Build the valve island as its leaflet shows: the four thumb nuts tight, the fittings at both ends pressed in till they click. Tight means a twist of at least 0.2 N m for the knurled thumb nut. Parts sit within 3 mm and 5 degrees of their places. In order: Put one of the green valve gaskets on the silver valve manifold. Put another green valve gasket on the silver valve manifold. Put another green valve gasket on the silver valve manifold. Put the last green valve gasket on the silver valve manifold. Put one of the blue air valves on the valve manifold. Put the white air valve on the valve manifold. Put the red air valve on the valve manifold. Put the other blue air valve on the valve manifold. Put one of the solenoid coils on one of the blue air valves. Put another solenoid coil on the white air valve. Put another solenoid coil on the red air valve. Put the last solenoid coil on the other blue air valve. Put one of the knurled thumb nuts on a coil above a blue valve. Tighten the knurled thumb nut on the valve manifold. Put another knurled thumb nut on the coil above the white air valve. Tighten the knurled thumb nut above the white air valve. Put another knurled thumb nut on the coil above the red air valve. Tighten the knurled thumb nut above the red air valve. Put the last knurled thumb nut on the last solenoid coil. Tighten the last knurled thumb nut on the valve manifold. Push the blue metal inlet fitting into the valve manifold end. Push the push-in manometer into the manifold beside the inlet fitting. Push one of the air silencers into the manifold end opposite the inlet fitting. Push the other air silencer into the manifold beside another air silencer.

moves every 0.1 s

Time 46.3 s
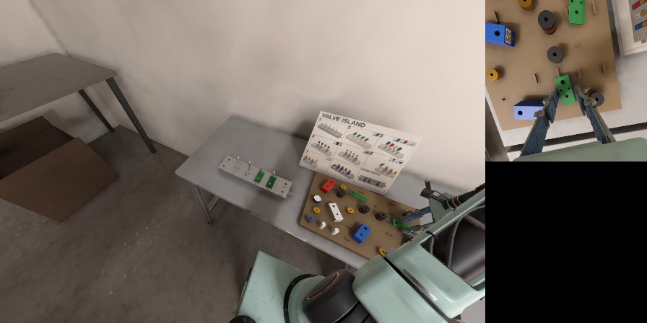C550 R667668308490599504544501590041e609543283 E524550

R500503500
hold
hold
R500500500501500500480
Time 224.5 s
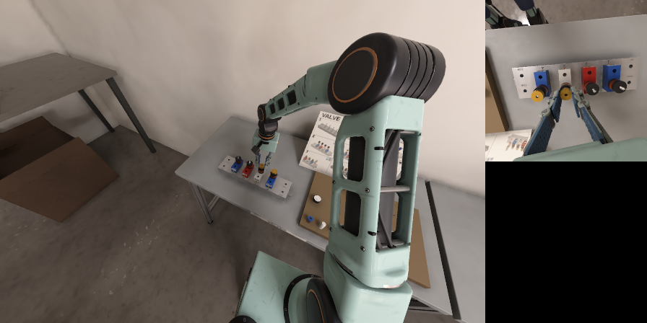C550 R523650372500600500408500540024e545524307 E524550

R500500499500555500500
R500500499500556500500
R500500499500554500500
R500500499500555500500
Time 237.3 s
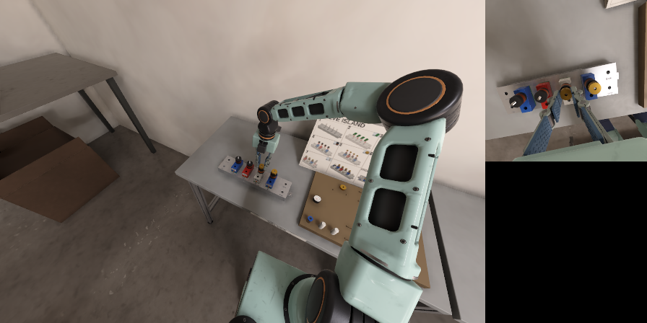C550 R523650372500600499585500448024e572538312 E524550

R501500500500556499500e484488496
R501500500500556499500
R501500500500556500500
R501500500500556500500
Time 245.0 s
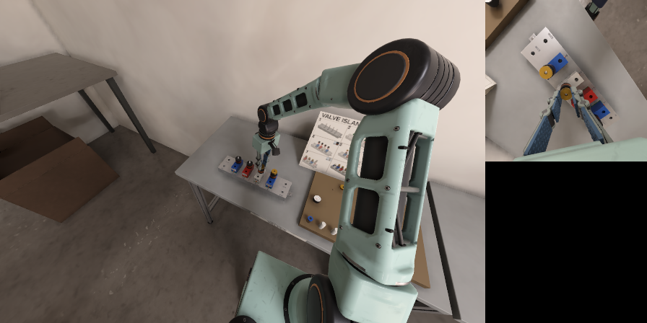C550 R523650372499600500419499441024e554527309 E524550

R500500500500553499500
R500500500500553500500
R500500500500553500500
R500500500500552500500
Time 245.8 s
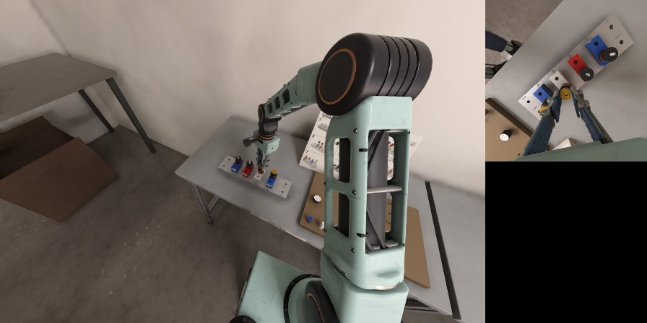C550 R523650372500600500451500587024e539524306 E524550

R500500499500553500500
R500500499500553500500
R500500499500549500500
R500499499500531499500
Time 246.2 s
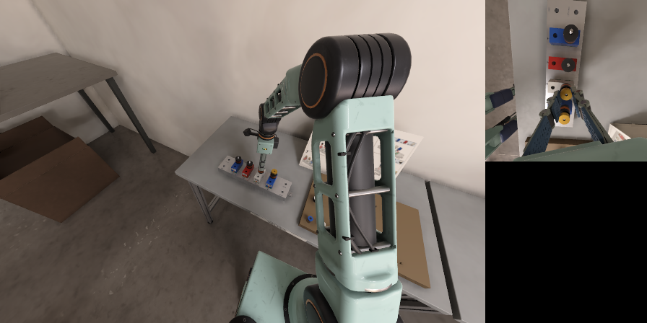C550 R523650372500600500521500598026e532523305 E524550

R501500499499512499500
hold
hold
R500500499500501500514
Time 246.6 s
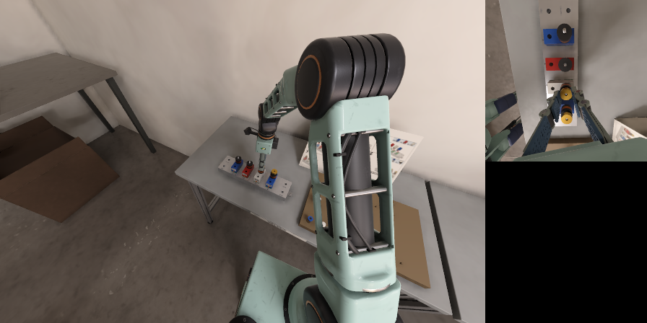C550 R523650372500600500526500597026e531523305 E524550

R500500499500501500511
hold
hold
hold
hold
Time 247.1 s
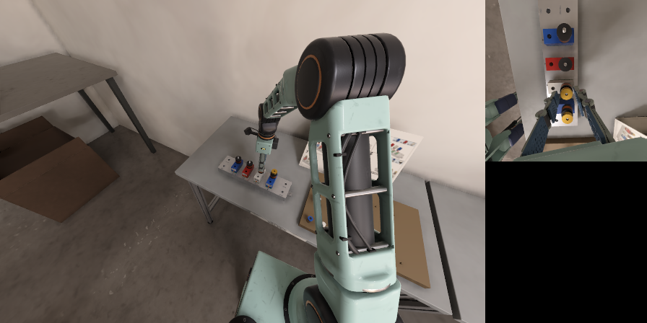C550 R523650372500600500526500596037e531523305 E524550

R503491500500498500500
R509483498500494500500
R525484495500483500500
R541491492500473500500
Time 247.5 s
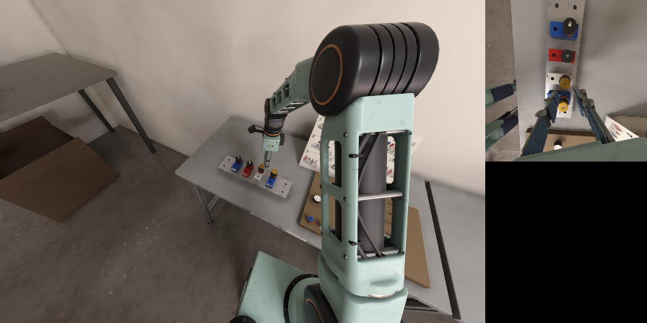C550 R530644370501600500509500600037e534520302 E524550

R551496492500468500500
R553498491500466500500
R551500490500466500500e535497493
R551500490500466500500e535498493
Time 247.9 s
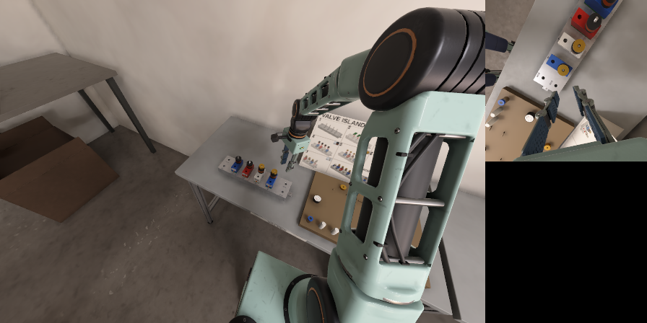C550 R552644366500600500460500592037e549518298 E524550

R554500490499465500500
R553500491500465499500
R553500490500465499500
R552500490500465500500
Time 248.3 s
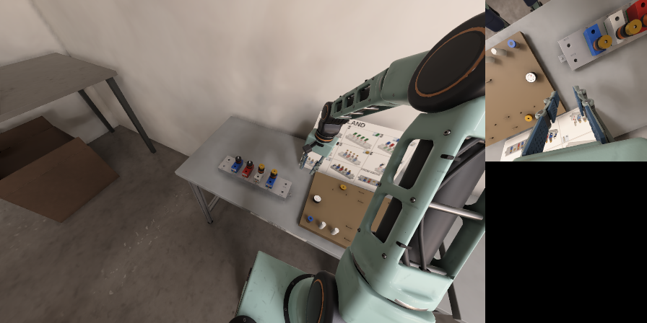C550 R575644362500600500419500559037e562518295 E524550

R552500490499465500500
R553501490499466499500
R552502491500467499500
R552505490500468500500
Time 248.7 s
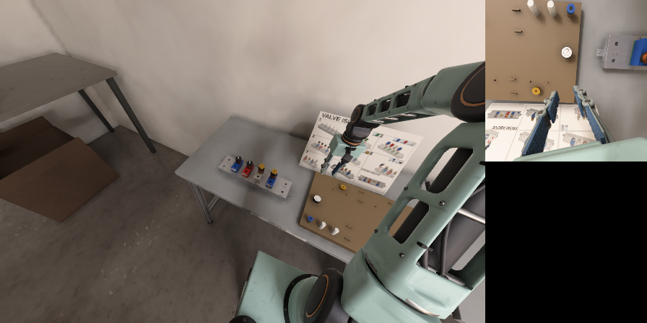C550 R598644358500600500401500512037e576520291 E524550

R551510490500472500500
R548516491500477500500
R540520493500484499500
R530521495500491499500
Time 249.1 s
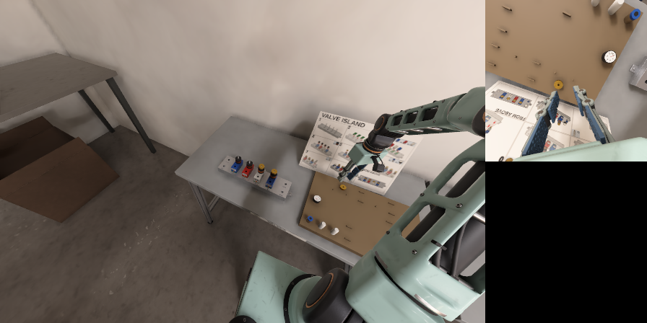C550 R617652354499600499402499482037e589527290 E524550

R518517496
R511512498
R505506499
hold
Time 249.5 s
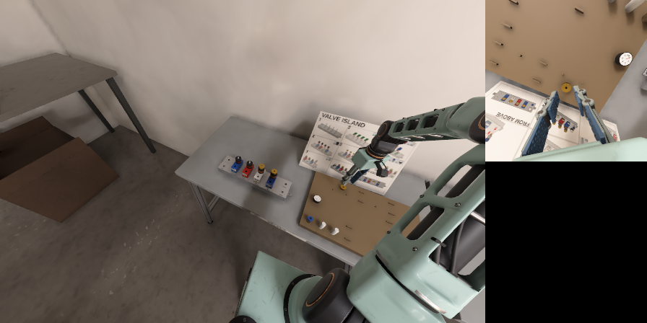C550 R621656353499600500402499481037e593531291 E524550

hold
hold
hold
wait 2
R500508500
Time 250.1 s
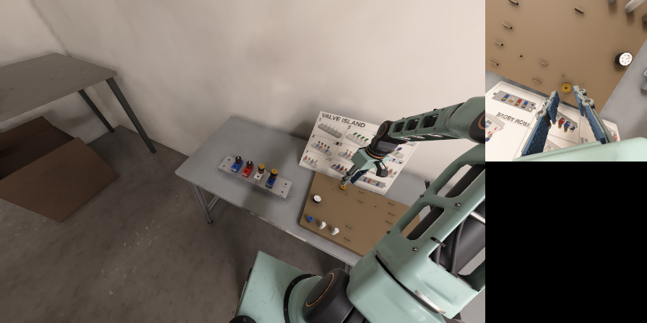C550 R621656354500600500402500481037e593531291 E524550

R500517500
R500522500
R500521501e508512505
R500517501
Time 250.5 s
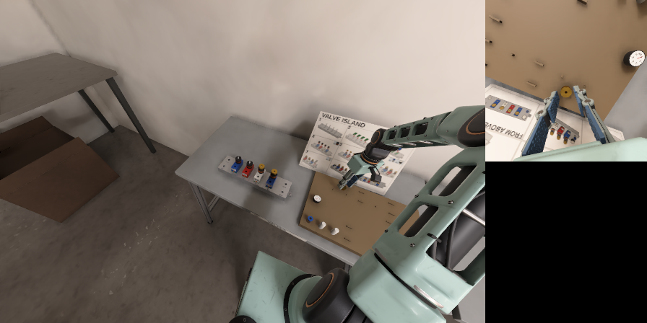C550 R621664353500600499402500481037e595536293 E524550

R500514500
R500508500
hold
hold
hold
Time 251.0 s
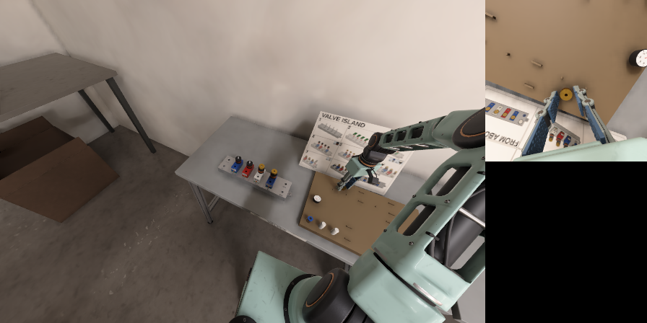C550 R621668354500600500402500481037e596538295 E524550

R500500500500499500480
hold
hold
hold
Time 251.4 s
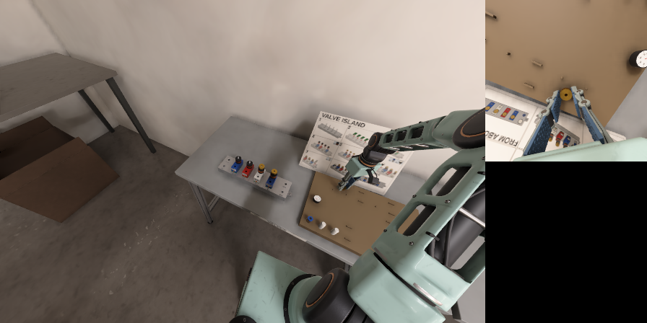C550 R621668354500600500402500480026e596538295 E524550

hold
hold
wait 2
R500489500
R500477500
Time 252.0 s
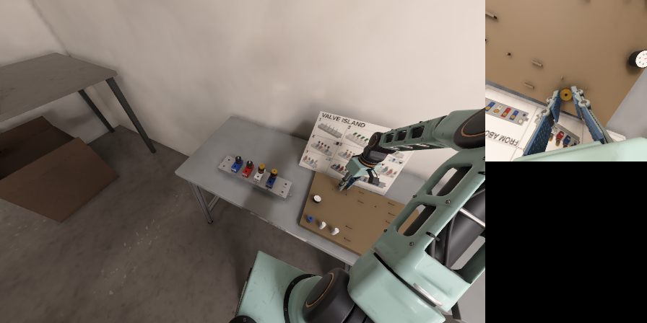C550 R621667353500600500402500480026e596537294 E524550

R496463500
R490455501500498500500
R478454505500495500500
R465463508499492501500
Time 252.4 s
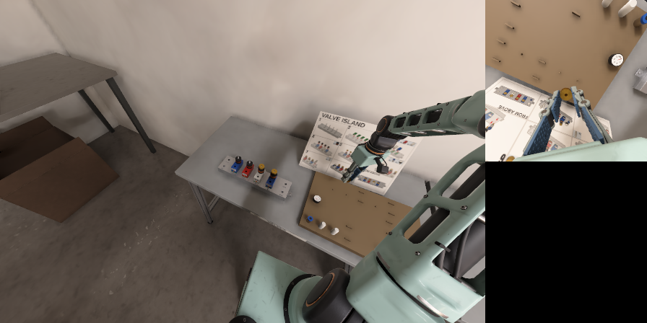C550 R617649355500600500403500477026e590527289 E524550

R454478511499490501500
R449489513499489500500
R447497513500488500500
R446499513500488500500
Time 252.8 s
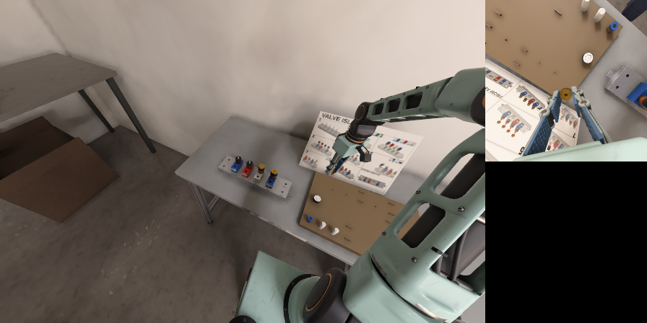C550 R596643359500600499408500461026e580521290 E524550

R447500512500488501500
R447500512500488501500
R447500513500489500500
R445500513500488500500
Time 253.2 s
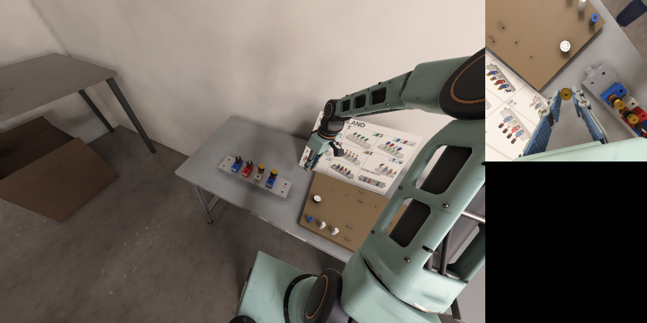C550 R572642365500600499416500445026e572521294 E524550

R447500512500488501500
R448500512500489501500e487505513
R447500513500488501500
R447500513500488500500
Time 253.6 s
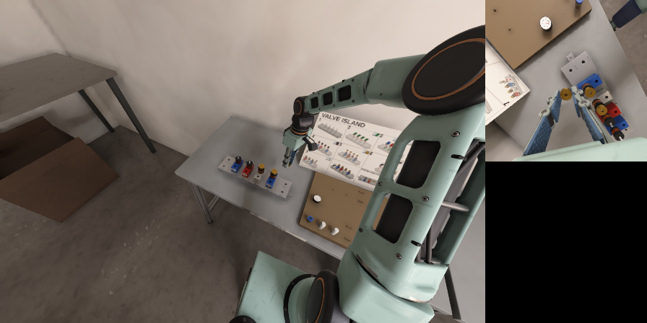C550 R549643370500600499427499431026e565523300 E524550

R446500512501488500500
R447499512501489500500
R447499512500488501500
R448500513500488501500
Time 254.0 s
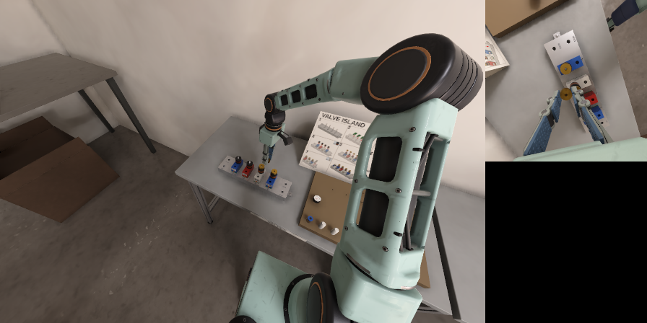C550 R529642375500600499439500421026e556526307 E524550

R453502511501490500500
R461502509501492500500
R475505505501494501500
R489509502
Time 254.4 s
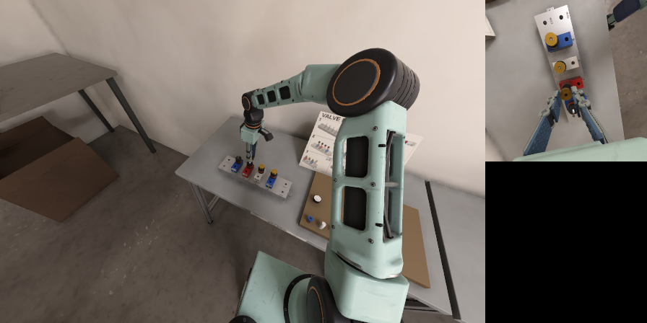C550 R509644379500600499452500412026e548531313 E524550

R497507501
R499502500500500500500
R500500500
hold
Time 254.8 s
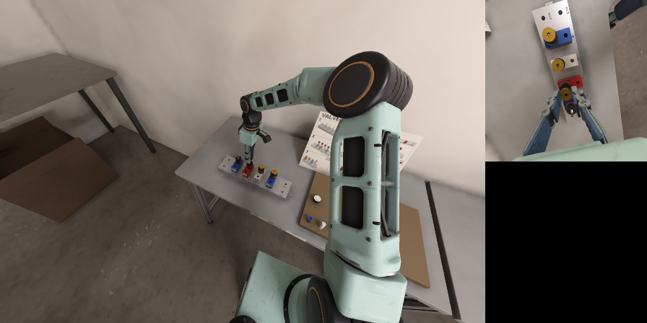C550 R508646379500600500452500412026e548532314 E524550

hold
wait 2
R501503500
R501507500
R501508500
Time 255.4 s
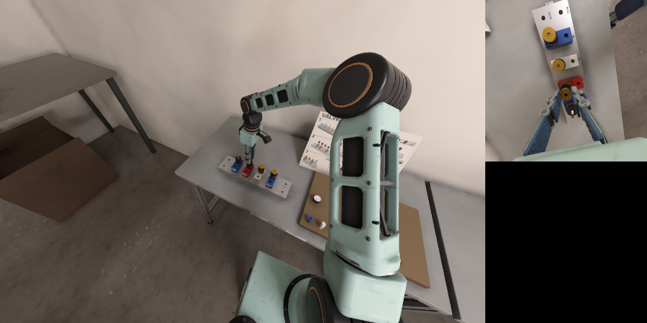C550 R509647380500600500452500412026e548533314 E524550

R500506500
R500504500500500499500
hold
hold
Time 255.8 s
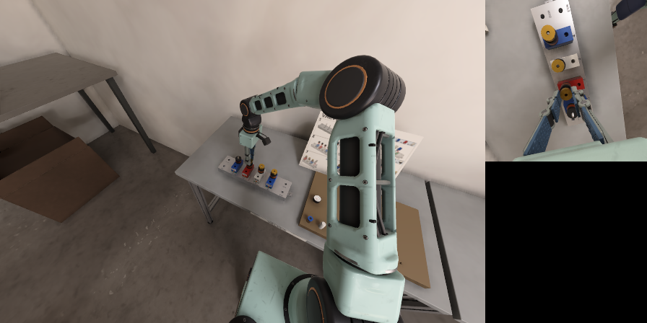C550 R509649380501600500452500412026e547534315 E524550

hold
R500501500
R500504500500504500500
R500504500500521500500
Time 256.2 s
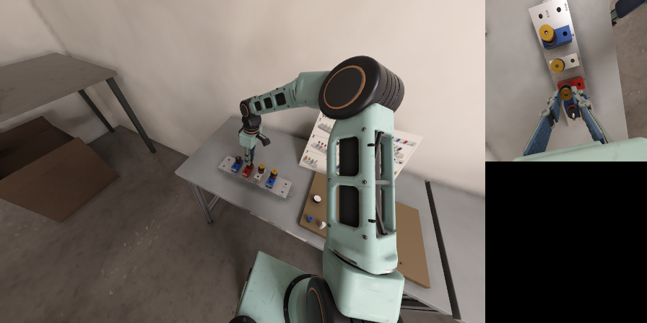C550 R508650380500600500447500415026e547534315 E524550

R501502500500540500500
R501502500500550500500e489497497
R501502500500553500500
R501502500500553500500
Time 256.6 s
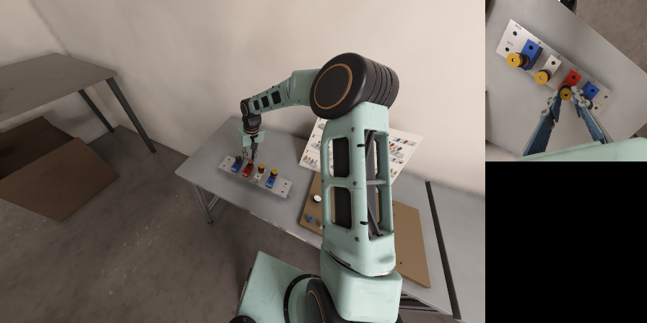C550 R508649380500600500404500473026e542532314 E524550

R500502500500552500500
R500502500500552500500
R500502500500552500500
R500502500500552500500
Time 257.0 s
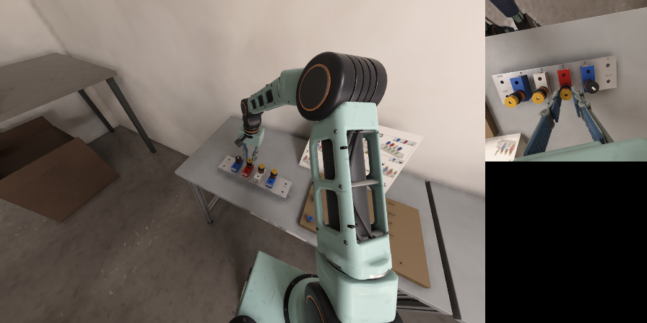C550 R509649380500600499408500538026e535530312 E524550

R500502500500553500500
R500502500500552500500
R500502500500552500500
R500502500500552499500
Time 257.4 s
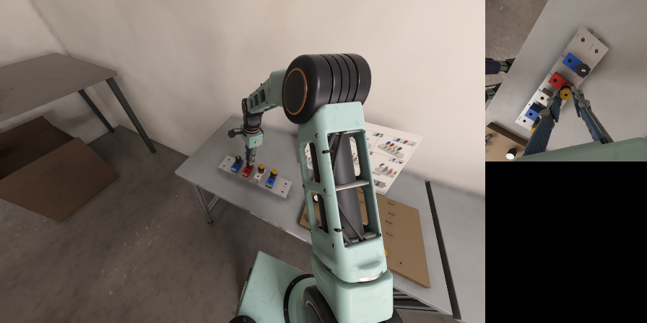C550 R509649380500600499470501595026e529530311 E524550

R500502500500553499500
R500502500500552499500
R500502500500552500500
R500502500500552500500
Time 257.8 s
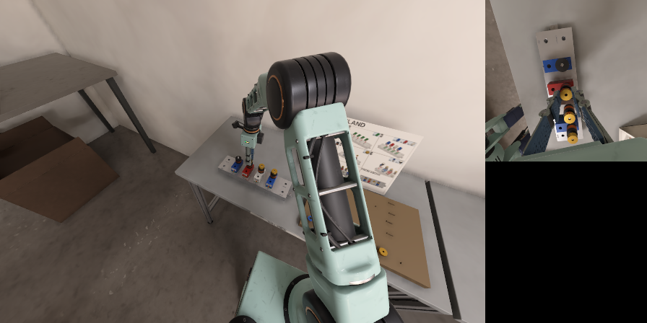C550 R509649380500600499545501589026e522530309 E524550

R500502500500551499500e487501497
R500502500500539499500
R500502500500525500515
R500502500500505500508
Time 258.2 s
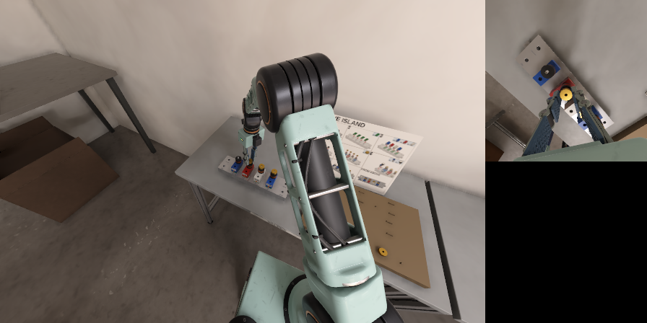C550 R509650380500600499582501558029e518530308 E524550

R500502500500486499500
R500500500500467500500
R500499500500452500500
R500499500500446500500
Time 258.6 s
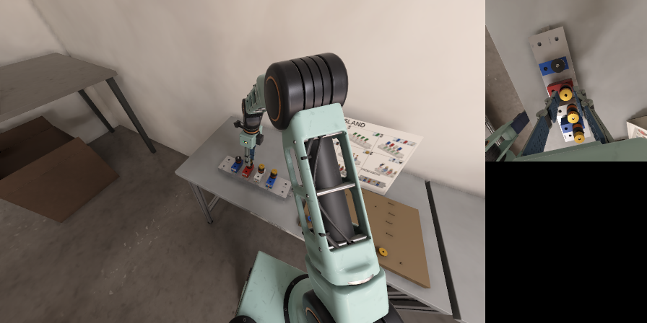C550 R509650380501600499539500592034e521530309 E524550

R499500500500445500500
R500500500500445500500
R501500500500446500500
R500500500500445500500
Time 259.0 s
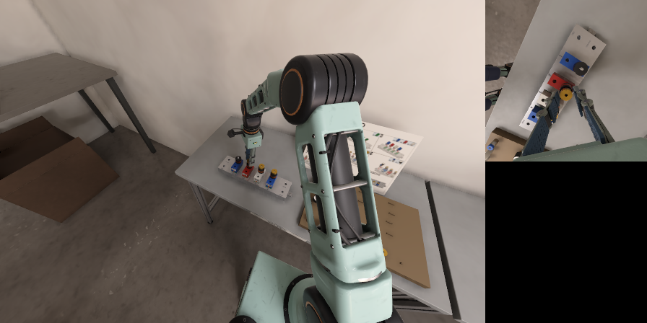C550 R509650380501600500469501595034e527530310 E524550

R500500500499444500500
R500500500499445500500
R500500500499445501500
R500500500500445501500
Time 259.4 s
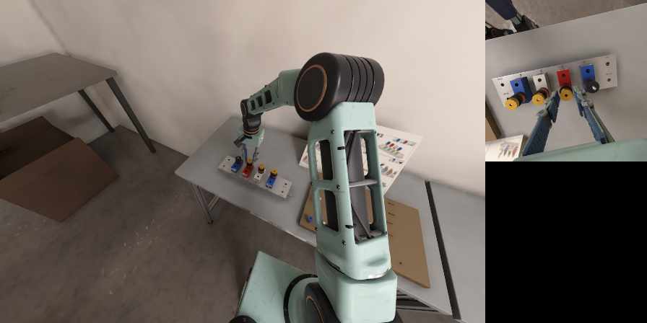C550 R509650380500600499405501532034e534530312 E524550

R501500500500444500500e520504505
R500500500500444500500
R500500501500446500500
R500500500500446500500
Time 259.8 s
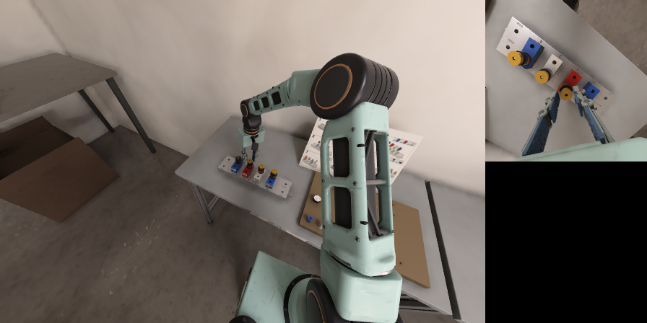C550 R509650380500600500413500451034e542532314 E524550

R500500500499445500500
R500501500499445500500
R500501500500445500500
R500500499500445500500
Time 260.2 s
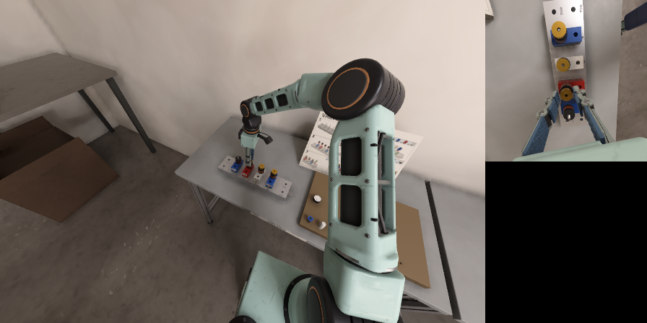C550 R509650380500600499477499403034e549535316 E524550

R500500500500445500500
R500500501500446500500e518511505
R500500500500445500500
R501500500500445500500
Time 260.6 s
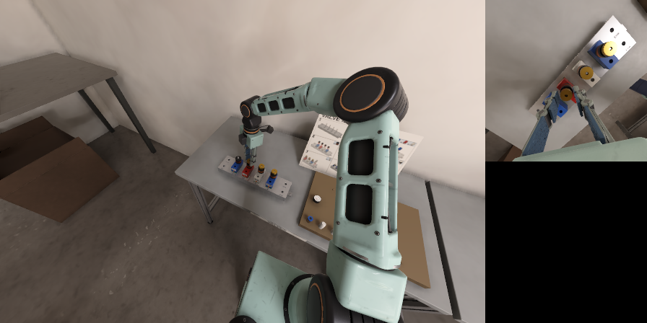C550 R509650380500600500548499412034e556539318 E524550

R500500500500445500500
R500501500500446500500
R500500500500445500500
R500500500499445500500
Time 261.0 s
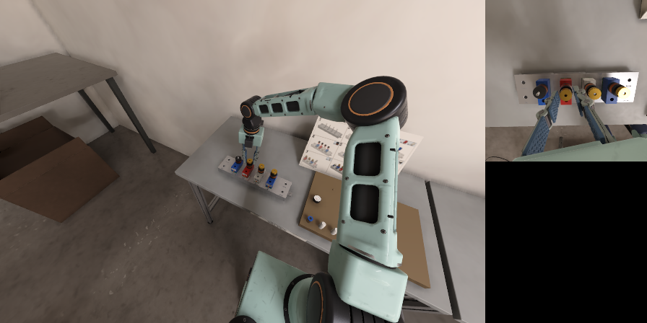C550 R509650380500600500599500485034e562544320 E524550

R500500500500448500500e513514505
R500501500500468500500
R501501500500489500500
R500500500500498500500
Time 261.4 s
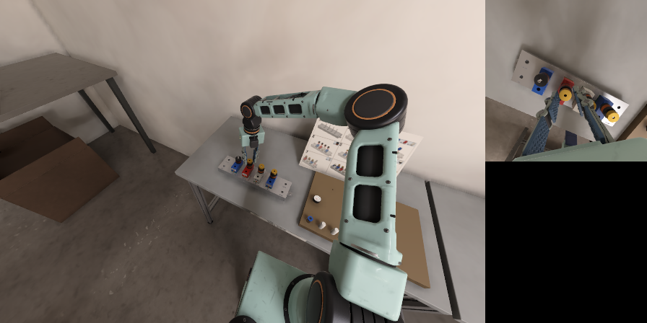C550 R509650380500600499597500525034e565548321 E524550

R500500500500500500482
hold
hold
hold
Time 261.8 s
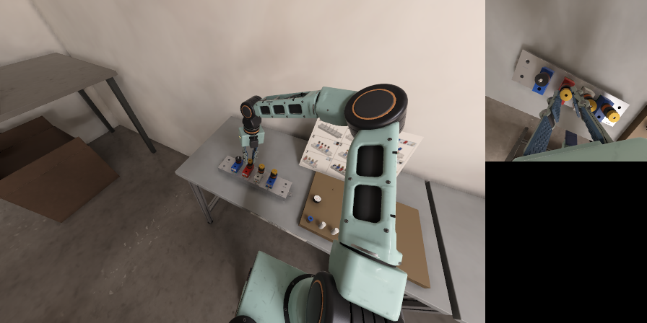C550 R509650380500600499597500525025e565548321 E524550

hold
hold
R501500501500523500500
R501500500500546500500
R501500500500555499500
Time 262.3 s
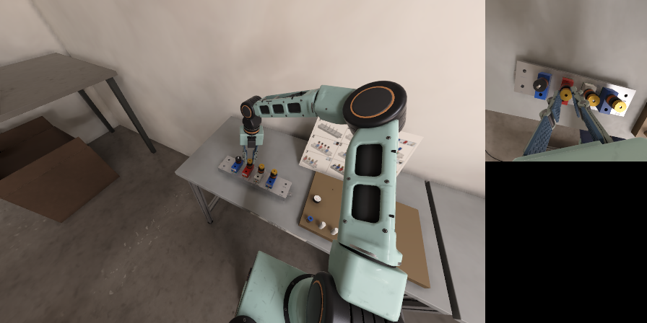C550 R508650380500600499600500492024e563546320 E524550

R501500500500555499500
R501500500500555499500
R501500500500556499500e487490496
R501500500500555499500
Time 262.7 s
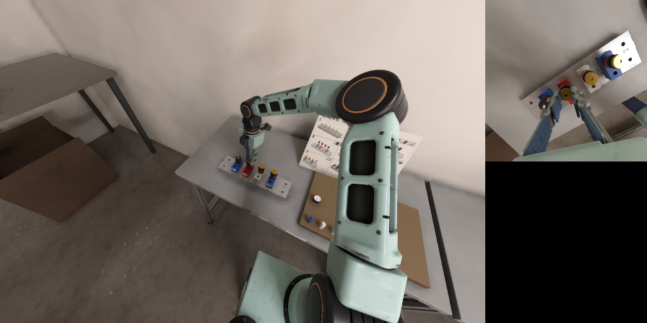C550 R509650380500600499561500421024e558540319 E524550

R501500500500555499500
R501500500500555499500
R501500500500556500500
R501500500500555500500
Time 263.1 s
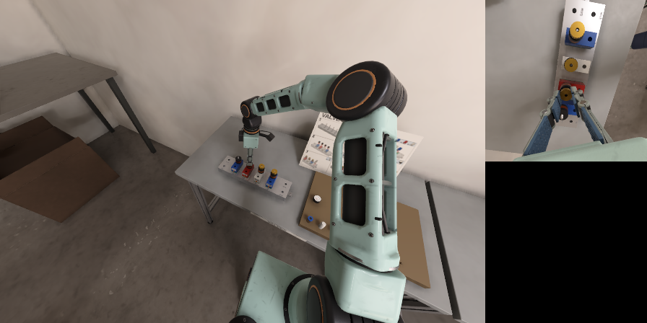C550 R509650380500600499483499401024e551536317 E524550

R501499500500555499500
R501499500500555499500
R501499500500555500500
R500499500500556500500
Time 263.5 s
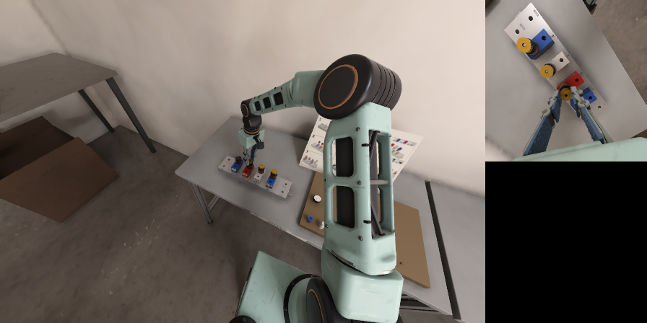C550 R509650380500600500416500446024e544532314 E524550

R500499500500555499500e485496497
R500499500500555500500
R500499500500555500500
R500499500500556500500
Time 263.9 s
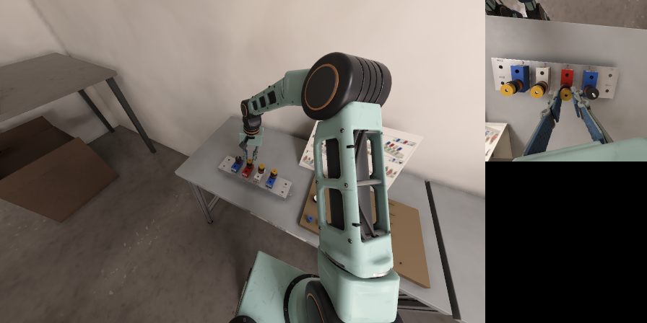C550 R509650380500600499401500515024e537531313 E524550

R500499500500556500500
R500499500500554500500
R500499500500554500500
R500499500500555499500
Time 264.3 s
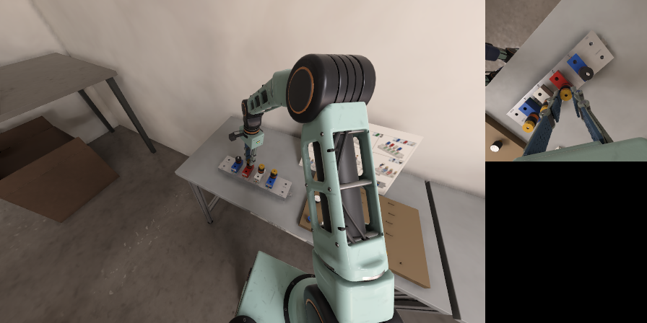C550 R509650380500600499454501589024e530530311 E524550

R500499500500555499500
R500499500500554500500
R500499500500555500500
R500499500500555499500
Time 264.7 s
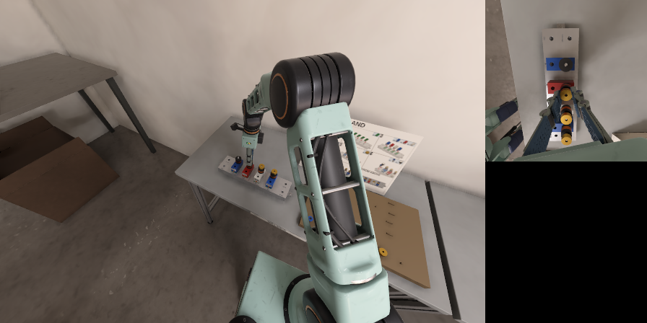C550 R509650380500600499534501594024e522530309 E524550

R500499500500553499500
R500499500500540500500
R500499500500525500514
R500499500500504499510
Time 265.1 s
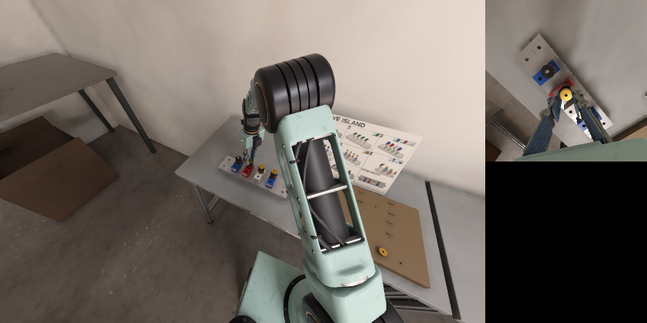C550 R509650380500600499582500558025e517531308 E524550

R500499500500485500500
R500501499500466500500e514498503
R501501499500452500500
R501500500500445500500
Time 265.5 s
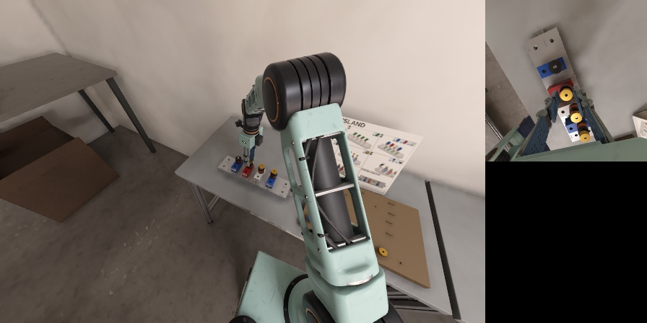C550 R509650380500600500549500587035e521530309 E524550

R500500500500444500500
R499500500500444500500
R500500500499445500500
R500500500499444500500
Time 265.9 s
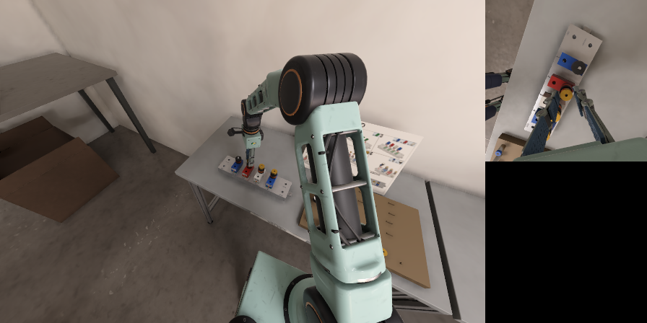C550 R509650380501600500468501595035e528530311 E524550

R500500500500445500500
R500500500500445500500
R500500500500445500500
R500500500499445500500
